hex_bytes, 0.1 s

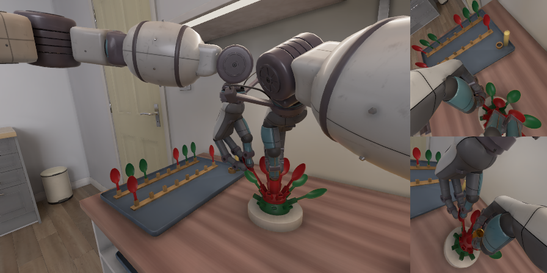R 155 195 453, 0 100 0, 32 0 95, 17, tips 22 39 153, 33 76 154, 9 76 154. L 97 196 508, 39 88 -28, 66 -48 -58, 0, tips 21 -50 152, 34 -62 154, 8 -63 153. Base. Camera 323, -2 23 97, 100 7 0

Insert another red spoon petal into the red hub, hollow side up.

800800800800800800FBA8008008008008008008008008008007FF808800800800FFF800800800800800800800800800800800800
